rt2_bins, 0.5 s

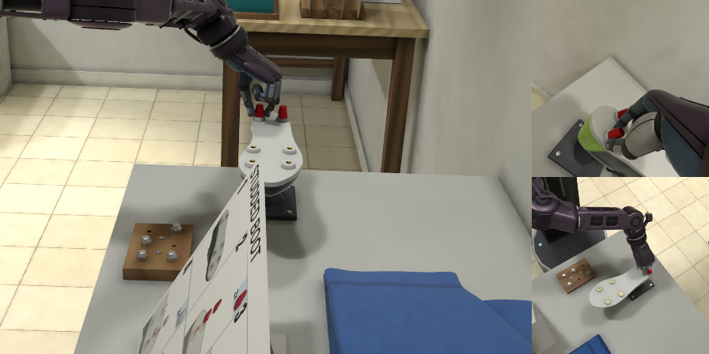R 594 42 967, 0 0 -100, 100 1 0, 5, tips 13 26 105, 13 51 105, 5 37 60, -8 33 54, -18 33 48. Base. Camera 583 -1344 1499, 2 90 -43, 100 0 4

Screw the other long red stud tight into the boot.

0 128 128 128 128 128 128 240 117 129 128 137 126 128 128 128 128 128 128 128 128 128 128 128 128 128
